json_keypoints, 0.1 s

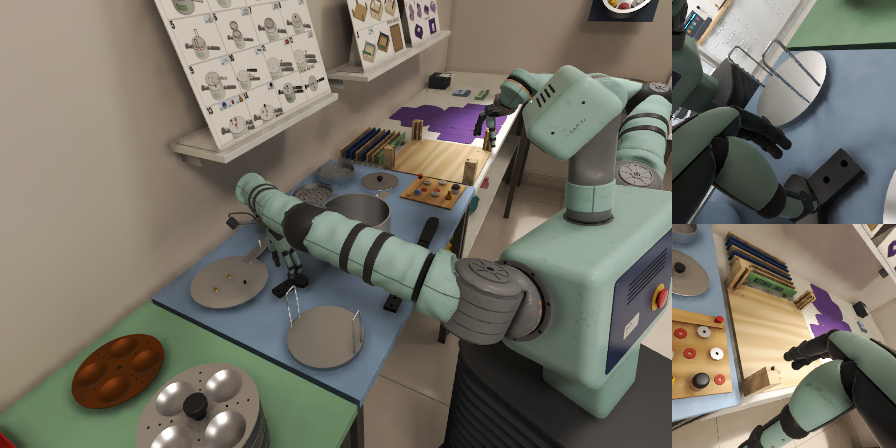R 537 -390 216, -1 1 -100, 90 -43 -1, 81, tips 13 -10 103, 18 89 104, 3 90 105. L 570 316 67, 0 0 -100, 99 13 0, 48, tips 13 -9 105, 18 -70 105, 3 -70 105. Base. Camera -109 621 685, 68 -47 -56, -59 -80 -5
{"right": {"points": [537.3, -391.2, 336.2, 491.1, -369.0, 216.6, 582.1, -411.9, 215.8], "thumb": [12.6, -10.4, 103.3], "index": [17.8, 89.0, 104.3], "middle": [3.4, 89.6, 105.3]}, "left": {"points": [570.9, 316.3, 186.8, 604.1, 320.8, 66.6, 536.7, 312.0, 66.9], "thumb": [12.9, -8.9, 104.6], "index": [17.8, -69.6, 105.3], "middle": [3.5, -69.5, 105.3]}, "base": [0.0, 0.0, 0.000]}

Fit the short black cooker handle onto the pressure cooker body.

{"right": {"points": [537.2, -391.4, 336.1, 491.0, -369.2, 216.5, 582.0, -412.1, 215.8], "thumb": [12.6, -10.3, 103.3]}, "left": {"points": [570.9, 316.8, 171.5, 604.1, 321.4, 51.4, 536.7, 312.6, 51.7], "thumb": [13.0, -8.8, 104.6], "index": [17.7, -69.2, 105.3], "middle": [3.5, -69.7, 105.3]}, "base": [-0.1, 0.2, 0.000]}
